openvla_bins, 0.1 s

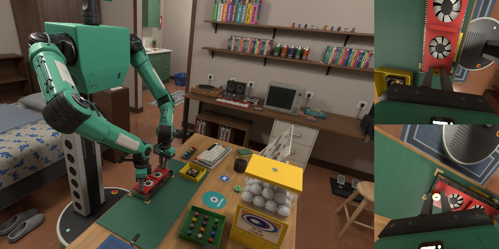R -214 291 1027, -8 90 42, -19 -43 88, 20. L -128 225 1186, -8 91 41, -87 -26 41, 20. Camera 773, 8 -91 -41

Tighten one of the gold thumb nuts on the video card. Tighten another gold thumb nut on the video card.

128 128 128 126 149 138 1 128 127 128 126 149 137 1
